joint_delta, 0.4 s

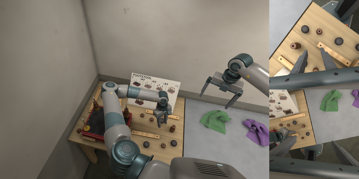R joints 113 9 -90 80 -68 97 -108, 603 31 517, 0 0 -100, 0 -100 0, 128. L joints 71 53 -88 112 -93 73 -57, 510 232 155, -11 -24 -97, -92 40 1, 47. Torso joints 840. Base. Camera -55 121 1176, 54 35 -76, 57 -82 3

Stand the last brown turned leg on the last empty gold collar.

R500500500501500499501500 L479365497341481482476500 B500500500
